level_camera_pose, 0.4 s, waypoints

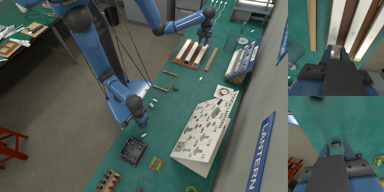R -120 873 390, 0 100 1, 81 1 -59, 47. L 321 834 965, 0 100 0, -88 0 48, 32. Base. Camera 908, -10 83 55, 99 12 0
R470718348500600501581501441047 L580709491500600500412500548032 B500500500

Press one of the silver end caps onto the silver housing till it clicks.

L592713503500600500413500550022
